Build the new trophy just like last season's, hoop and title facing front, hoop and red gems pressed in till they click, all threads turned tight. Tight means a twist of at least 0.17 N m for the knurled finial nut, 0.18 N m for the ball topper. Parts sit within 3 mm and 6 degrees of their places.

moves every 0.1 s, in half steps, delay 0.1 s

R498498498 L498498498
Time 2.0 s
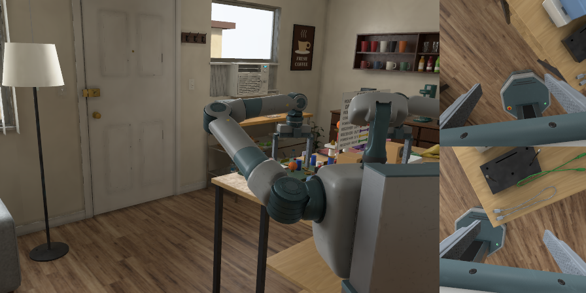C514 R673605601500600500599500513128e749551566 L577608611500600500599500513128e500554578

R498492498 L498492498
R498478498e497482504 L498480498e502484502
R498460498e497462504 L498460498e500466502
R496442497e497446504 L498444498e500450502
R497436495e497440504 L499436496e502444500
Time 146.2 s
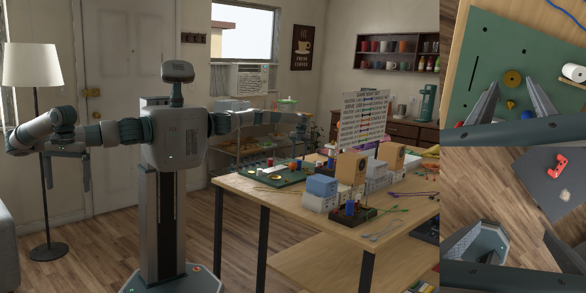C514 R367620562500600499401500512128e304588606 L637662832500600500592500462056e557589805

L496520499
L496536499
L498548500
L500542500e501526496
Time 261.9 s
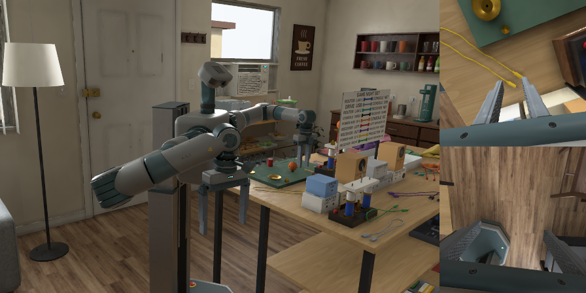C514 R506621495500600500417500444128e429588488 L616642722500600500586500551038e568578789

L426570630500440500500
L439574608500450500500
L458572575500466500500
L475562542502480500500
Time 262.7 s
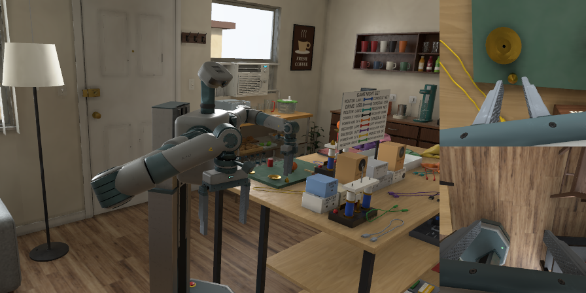C514 R506621495500600500417500444128e429588487 L603661746500600500561500579038e540584802

hold
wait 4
L498498498
hold
hold
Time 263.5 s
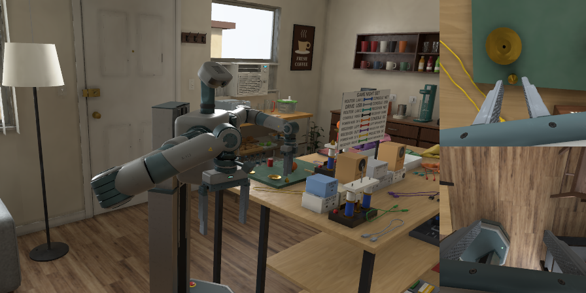C514 R506621495500600499417500444128e429588487 L603661746500600500561500579038e540584802

hold
hold
L500510502
L500524502
L500542502
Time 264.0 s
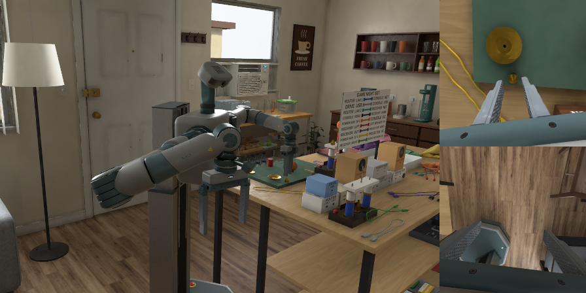C514 R506621495500600499417500444128e429588487 L603661745500600500561500579038e540584802

L500552502
L500546502
L498534502
L498518500
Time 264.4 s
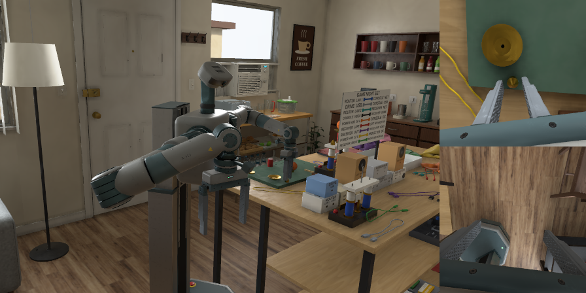C514 R506621495500600499417500444128e429588487 L603667745500600500561500579038e542585801

hold
hold
L500500500500500500478
hold
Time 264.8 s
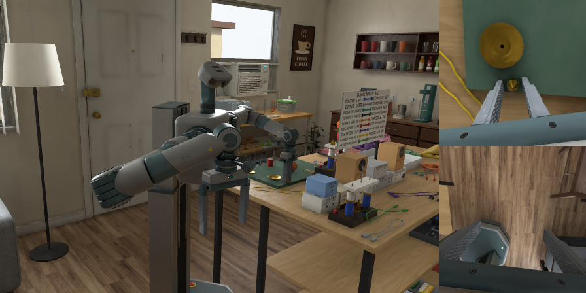C514 R506621495500600499417500444128e429588487 L603671746500600500561500579038e542585801

hold
hold
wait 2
L498486502498500500490
L498470502
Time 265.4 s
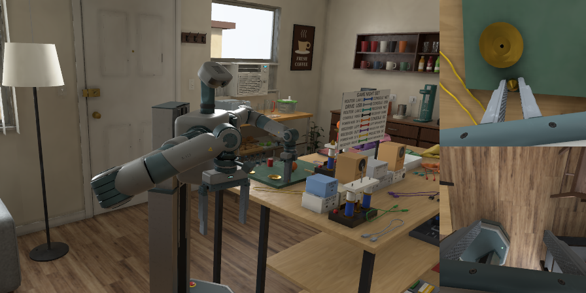C514 R506621495500600499417500444128e429588487 L603671745500600500561500579023e542585801

L498440502e487502501
L498412498e492502500
L502382488e502498498
L508362473502498500500e526492493
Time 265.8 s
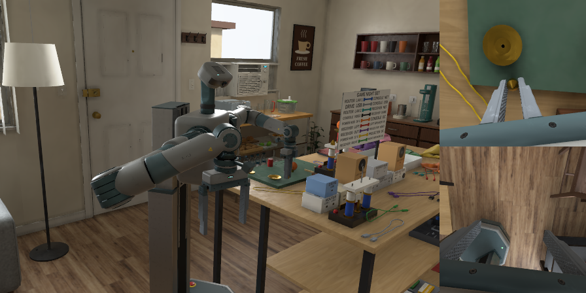C514 R506621496500600499417500444128e429588487 L603663746500600499561500580023e540585802

L515364448502482500500
L525380421502464500500
L535410393500444502500
L543436370500430502500e636462436
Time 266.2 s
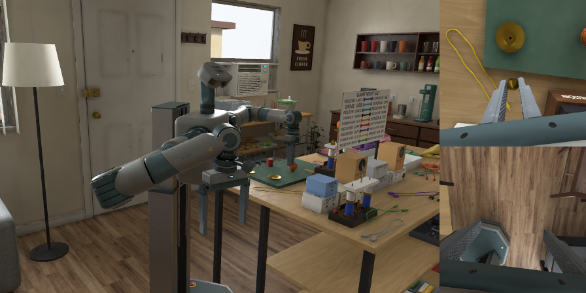C514 R506620496500600499417500444128e429588487 L605643739501600500554500584023e547583800

L547458352500424500500e645456422
L549470345500422500500
L551476341500422500500
L551480341498422500500
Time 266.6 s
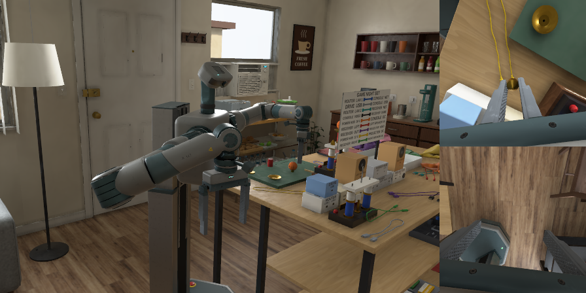C514 R506621495500600499417500444128e429588487 L613634717500600501518499598023e569577788

L551482341498422498500
L551482341498422498500e614460373
L551482341498422498500
L552482339498422500500
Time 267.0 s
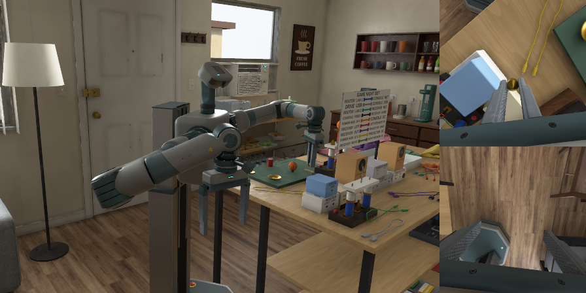C514 R506621495500600499417500444128e429588488 L621632695499600501480499598023e590571770

L552482339498422500500
L552480339498422498500
L551480341498422498500
L551480341498422498500e555470342
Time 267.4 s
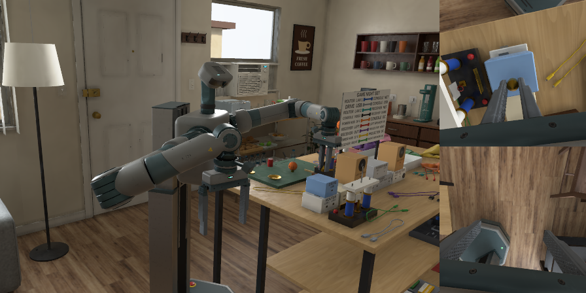C514 R506621495500600499417500444128e429588488 L630629669499600500441499581023e605565746

L553482344498422498500
L553482345500424498500
L547484361500432498500
L542486378498440498500
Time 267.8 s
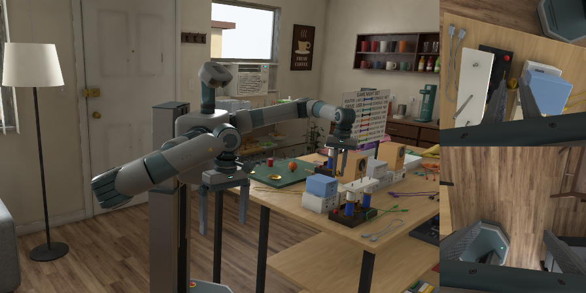C514 R506621495500600499417500444128e429588488 L639626640499600500410499544023e614561721

L531488410498454498500
L521490439498468498500
L513494468498482498500
hold
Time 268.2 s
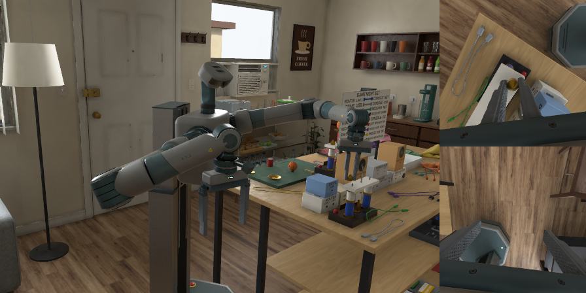C514 R506621495500600500417500444128e429588488 L645624624499600501402499518023e616559703

hold
hold
hold
hold
hold
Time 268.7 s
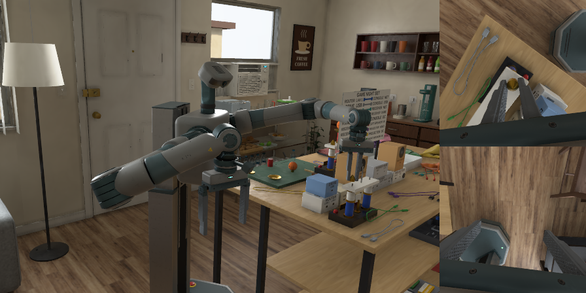C514 R506621495500600500417500444128e429588488 L646624621500600500401500513023e616559701

L497496504
L499496506
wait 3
L502504509
L509508516
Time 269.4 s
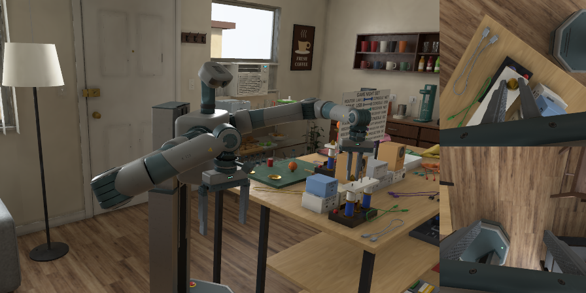C514 R506621495500600500417500444128e429588488 L646624621500600500401500513023e616559701

L512514519
L512518519
L507522514
L502524509
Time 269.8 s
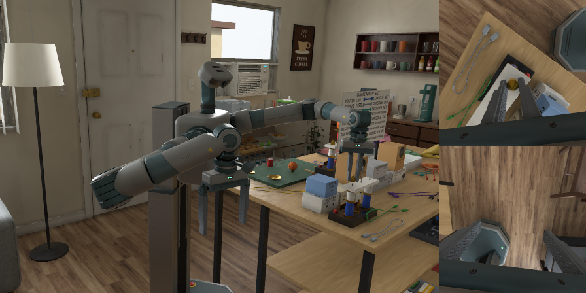C514 R506621495500600500417500444128e429588488 L648626623500600500401500513023e616560702

L499522506
L499518504
L499512504
hold
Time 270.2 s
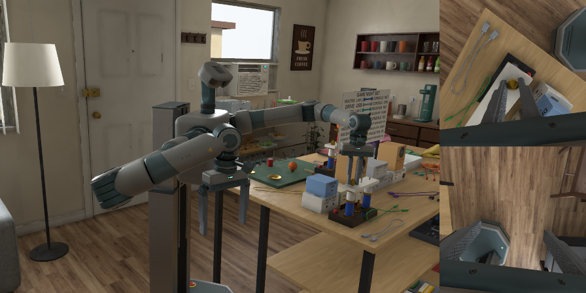C514 R506621495500600500417500444128e429588488 L648630624500600500401500513023e616563703

hold
L498502502500544500500
L498502502500590500500
L498502502500626500500
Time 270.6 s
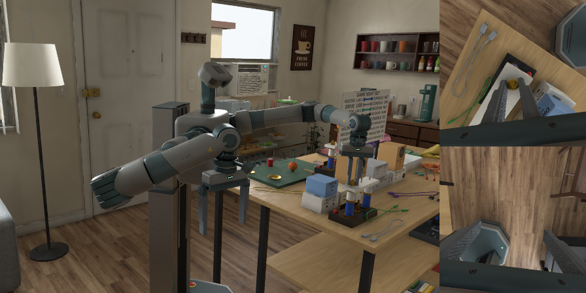C514 R506621495500600500417500444128e429588488 L648630624500600500403500523023e616563703

L498502502500640500500
L498502502500644500500
L498502502500646500500
L498502502500648500500
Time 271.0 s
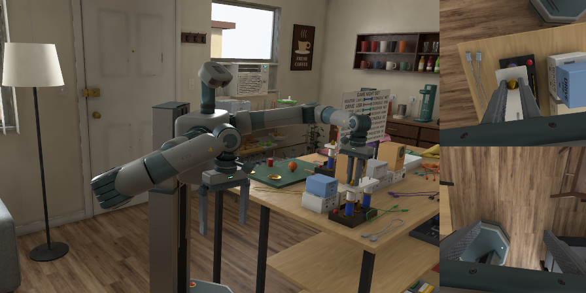C514 R506621495500600500417500444128e429588488 L648630624500600500445500583023e617565703

L497502504500648500500
L497502504500648500500e500508500
L497502504500648500500
L497502504500648500500
